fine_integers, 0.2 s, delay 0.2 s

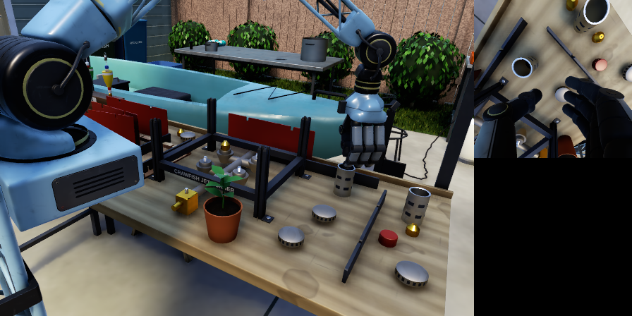R 727 -252 172, 0 1 -100, -59 -81 -1, 41, tips 0 -33 176, 30 31 178, 0 32 178, -30 31 178. Base. Camera -96 -614 544, 65 63 -42, 71 -71 3
72723,-25242,17165,-29781,9646,31,4129,0,-3308,17559,3034,3099,17804,0,3151,17819,-3034,3121,17789,0,0,0

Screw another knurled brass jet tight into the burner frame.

74248,-35045,15337,-30782,5894,-94,4162,0,-3239,17550,3034,3085,17798,0,3172,17815,-3034,3132,17783,2,0,2
